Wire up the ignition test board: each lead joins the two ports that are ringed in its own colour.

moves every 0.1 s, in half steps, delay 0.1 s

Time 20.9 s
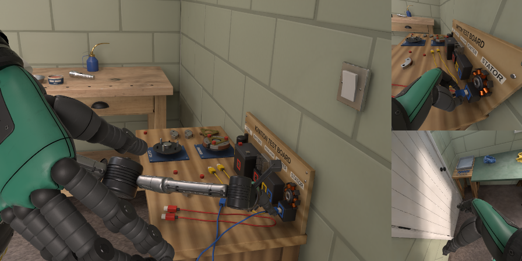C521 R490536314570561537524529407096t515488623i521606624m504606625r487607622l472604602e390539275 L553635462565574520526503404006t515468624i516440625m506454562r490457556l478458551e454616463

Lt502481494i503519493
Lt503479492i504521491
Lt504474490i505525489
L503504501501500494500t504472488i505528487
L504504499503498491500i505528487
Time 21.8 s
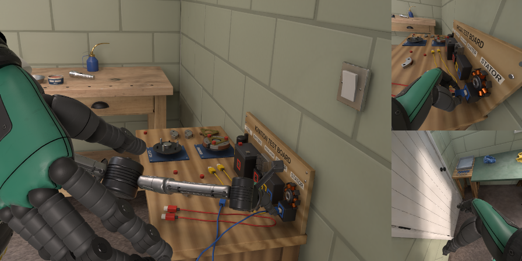C521 R489536314570561537524529407096t515488623i521606624m504606625r487607622l472604602e390539275 L554635462564574521529503404004t514466623i516440625m506454562r490457556l478458551e455615461

L513502501499498506500
L510506501504496488500
L508514502508498473500t506475489
L507516503511500469500
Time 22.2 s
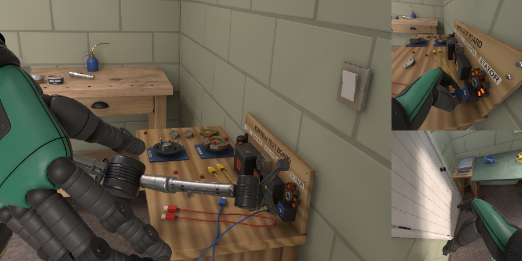C521 R489536314570561537524529407096t515488623i521606624m504606625r487607622l472604602e390539275 L555635461563574523531503405004t513466623i515439625m506454562r490457556l478458551e456613459

L509508503502502492500
L515494504491500523500
L519486504486500540500
L519486504488500539500
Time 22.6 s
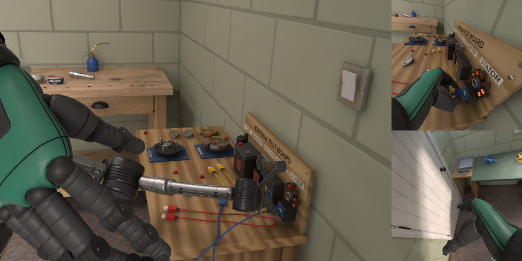C521 R489536314570561537524529407096t515488623i521606624m504606625r487607622l472604602e390539275 L555635462562575522531503405004t513466623i516439626m506454562r490457556l478458551e456615459

L514498503498502508500t508475490e512476492
L507508500509502475500e485524524
L503520501513502455500
L503520501512500456500
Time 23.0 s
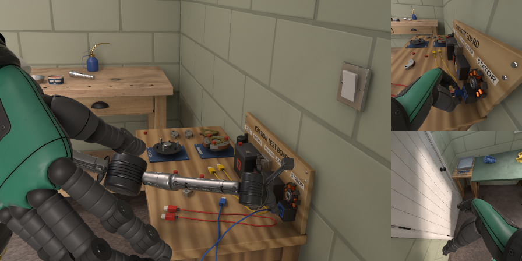C521 R489536314570561537524529407096t515488623i521606624m504606625r487607622l472604602e390539275 L556636462565572524531503405004t514466623i516439626m506454562r490457556l478458551e456614459

L508508502502500489500
L514494503492500527500
L519486504485500546500
L519486504485502543500
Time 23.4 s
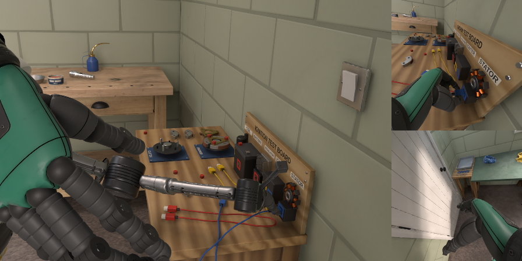C521 R489536314570561537524529407096t515488623i521606624m504606625r487607622l472604602e390539275 L556635462558579521531503405004t513466623i515439626m506454562r490457556l478458551e458610456

L512496504497502509500
L506506501510502472500t509475490i506529486
L503516501516500451500
L506518501513500455500
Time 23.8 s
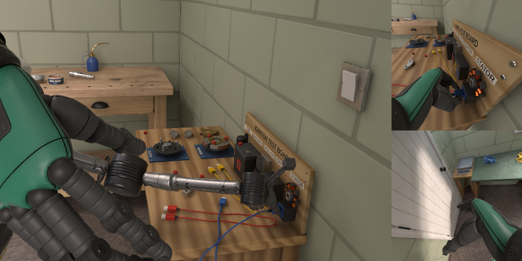C521 R489536314570561537524529407096t515488623i521606624m504606625r487607622l472604602e390539275 L556635462562575523531503405004t513466623i515440625m506454562r490457556l478458551e458610456

L511508502502502489500
L518496505492502527500e522460483
L522488507485500546500e539430462
L523486506487500542500t505474489e538426453
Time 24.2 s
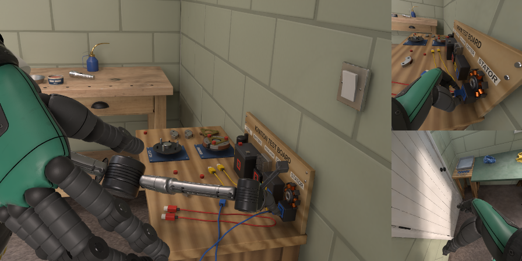C521 R489536314570561537524529407096t515488623i521606624m504606625r487607622l472604602e390539275 L556635462561576522531503405004t513466623i515440625m506454562r490457556l478458551e456613458

L517496503498500508500
L508506502508502473500
L506512501511502459500
L507514503511502462500
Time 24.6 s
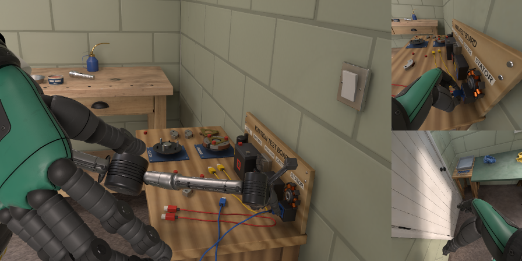C521 R489536314570561537524529407096t515488623i521606624m504606625r487607622l472604602e390539275 L557635462561576523531503405004t510465623i515439625m506454562r490457556l478458551e459609456

L511512502508502476500
hold
hold
L512508504
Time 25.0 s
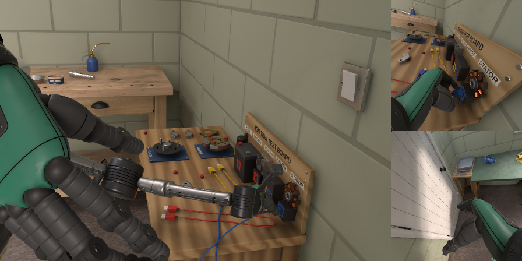C521 R489536314570561537524529407096t515488623i521606624m504606625r487607622l472604602e390539275 L557635462571566525531503405003t511465622i515439626m506454562r490457556l478458551e455615460

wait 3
Ri499500500m500493500r500499500
Ri497500500m500467494r500480501l501492504
Ri495500500m501444473r501448487l503463506
Ri495500500m502449457r502437457l507439486
Rm501471460r502457447l506446461
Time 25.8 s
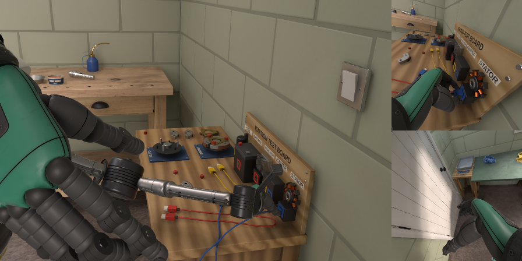C521 R489536314570561537524529407086t515488623i518605624m505572618r488583622l473592608e390539275 L557635462571566525531503405003t511465622i515439626m506454562r490457556l478458551e455615460

Rr502485460l505472455
Rr501499486l501496473
Rm501500494r500500498l500500491
Rr500500498
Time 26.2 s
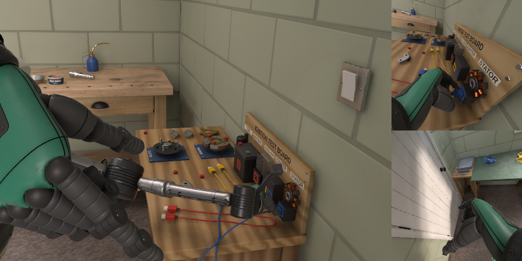C521 R489536314570561537524529407072t515488623i515605624m506543579r490540569l479538565e390539275 L557635462571566525531503405003t511465622i515439626m506454562r490457556l478458551e455615460

Rl500500498
Rt500503501i500492502r500500497l500501496
Rt500508502i500486502 L507504503
Rt500511501i500484501 L501500502498500501500t505481493i504523491
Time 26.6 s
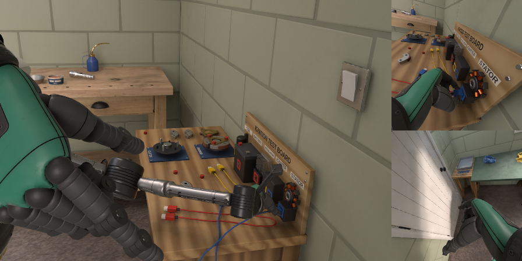C521 R489536314570561537524529407071t515488623i515604624m507544574r490540567l479539562e390539275 L557635462571566525531503405003t511465622i515439626m506454562r490457556l478458551e455615460

Rt500511501i500488500 L501500502t501493498i501508498
Rt500510500i500490500 Lt499500500i500499500
Rt500510500i500488500 Lt500501500i500499500
Rt500510500i500488500 Lt500502500i500499500
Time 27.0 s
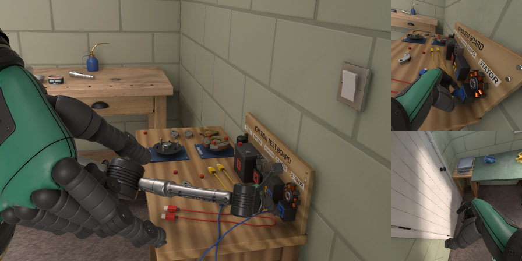C521 R490536314570561537524529407049t515501625i515586625m507544574r490540566l479539560e390539275 L557635462571566525531502405005t511466623i515437626m506454562r490457556l478458551e455616460

Rt500510500i500489500 Lt501502500i500499500
Rt500509500i500495500 L500500500t501505500i500495499m500500502r500501501l500501501
Rt500509500i500494500 Lt503507501m500503504r500501502
Rt500509500i500495500 Lt503505501i500497499m500501504r500502506l501502505
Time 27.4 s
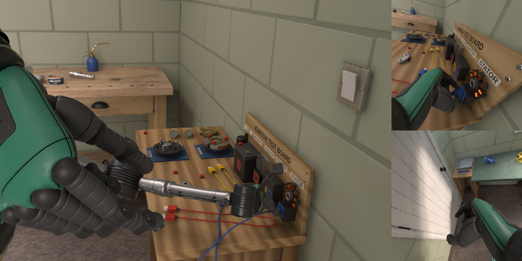C521 R490536314570561537524529407030t515513625i515573626m507544574r490540566l479539560e390539275 L557635462571566525531502405009t511469623i515435626m506454562r490457556l478459551e455615460

Rt500510500 Lt503503501i500499500m500502507r500501504l501501504
Rt500511498i501487497m500500499r500501499l500500499 Lm500501507r500501503
Rt500502500i500499500m499500500r500501500l500499500 Lm500500506r500500502l501501503
Rt500501500 L494494499i500501500
